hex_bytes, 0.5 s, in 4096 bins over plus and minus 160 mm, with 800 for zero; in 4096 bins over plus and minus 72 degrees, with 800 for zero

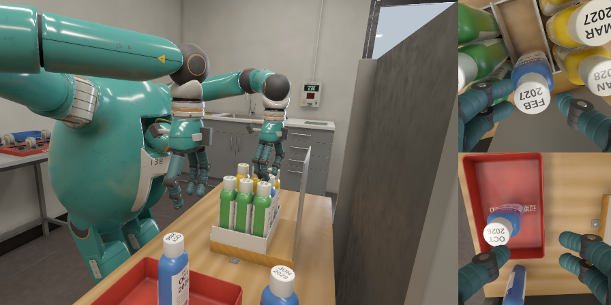R -71 197 459, 0 100 0, 35 0 94, 46, tips 0 -32 145, 12 31 147, -12 31 146. L 124 221 694, 0 100 0, 65 0 76, 39, tips 0 29 145, 12 -27 146, -12 -28 146. Base. Camera 441, 1 23 97, 100 -5 0

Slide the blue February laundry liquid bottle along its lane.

800800800800800800A258008008008008008008008008007FC7FC88F800800800E628007617BE80086C7D38008697D6800800800
